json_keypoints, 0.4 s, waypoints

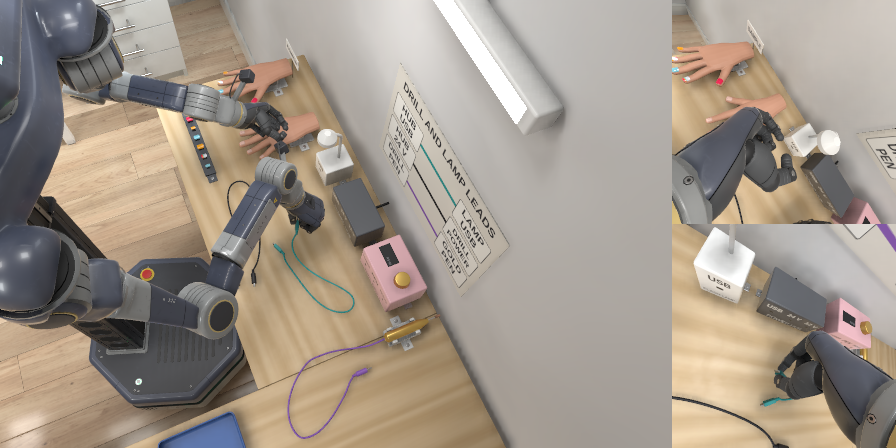R 447 81 877, -31 -6 -95, 95 1 -31, 0, tips 15 37 124, 16 57 125, 6 44 68, -10 41 60, -22 40 55. L 429 262 981, 75 -39 -53, -11 -87 49, 12, tips 17 -28 106, 17 -66 108, 6 -43 74, -10 -40 66, -22 -39 59. Base. Camera 426 -469 2069, 9 41 -91, 100 -7 6
{"right": {"points": [484.0, 88.0, 990.9, 437.7, 80.6, 880.0, 456.8, 80.8, 873.9], "thumb": [15.1, 37.4, 124.0], "index": [15.9, 56.9, 125.5], "middle": [6.2, 43.7, 67.6], "ring": [-9.8, 40.8, 60.4], "little": [-21.5, 40.3, 54.8]}, "left": {"points": [339.2, 309.3, 1045.3, 427.4, 248.3, 989.2, 430.9, 275.8, 973.7], "thumb": [17.0, -27.7, 106.3], "index": [17.3, -65.8, 108.1], "middle": [6.2, -43.1, 74.4], "ring": [-10.0, -40.0, 65.9], "little": [-21.5, -39.2, 59.2]}, "base": [0.0, 0.0, 0.000]}

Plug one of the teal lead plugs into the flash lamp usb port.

{"right": {"points": [507.4, 68.1, 989.5, 448.1, 84.7, 886.0, 465.7, 81.1, 877.2], "thumb": [15.7, 41.9, 122.9], "index": [16.4, 52.0, 124.2], "middle": [6.1, 43.6, 67.3], "ring": [-9.9, 41.0, 60.3], "little": [-21.2, 39.8, 55.0]}, "left": {"points": [339.4, 308.6, 1044.9, 427.6, 247.6, 988.8, 431.1, 275.2, 973.3], "thumb": [17.0, -27.5, 106.3], "index": [17.1, -65.9, 108.1], "middle": [6.1, -43.2, 74.6], "ring": [-10.0, -40.3, 65.7], "little": [-21.3, -39.2, 59.3]}}
